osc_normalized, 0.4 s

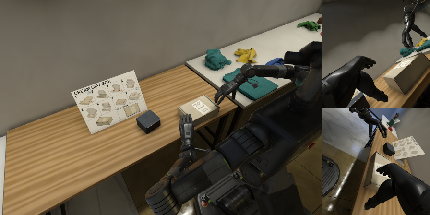R 379 -128 143, 3 1 -100, 22 98 2, 96, tips 15 -12 123, 21 104 125, 4 106 126, -12 106 122, -27 100 104. L 353 187 132, 68 -45 -58, -49 32 -81, 96, tips 15 11 123, 21 -105 124, 4 -105 125, -12 -104 122, -28 -103 103. Base. Camera -129 617 943, 61 -33 -72, -51 -86 -4

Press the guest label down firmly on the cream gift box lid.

[-0.113, -0.262, 0.051, -0.013, 0.035, -0.117, -1.00, 0.000, 0.000, 0.000, 0.000, 0.000, 0.000, 0.000, 0.000, 0.000, 0.000, 0.000, 0.000, 0.001, 0.006, 0.001, -0.002, -0.002, -0.001, 0.000, 0.000, 0.000, -1.00, 0.000, 0.000, 0.000, 0.000, -0.006, -0.001, 0.000, 0.000, 0.000, 0.000, -0.014, 0.001, 0.000, 0.000, 0.000, 0.000, 0.000, 0.000]
